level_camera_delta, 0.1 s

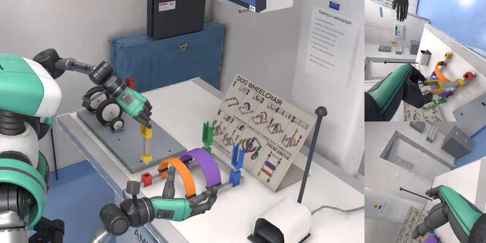R 64 721 896, 42 -11 90, 89 21 -40, 96, tips 15 -12 123, 21 106 124, 4 106 125, -13 107 122, -28 104 102. L -80 819 1314, 49 80 34, -58 0 82, 17, tips 15 -24 124, 15 -67 125, 7 -45 63, -10 -42 56, -22 -42 51. Base. Camera 1066, 3 52 85, 100 -5 0

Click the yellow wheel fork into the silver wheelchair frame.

R500501500 L527504453500500499485t501483496i503517495m500500500r500500500l501501501 B500500500
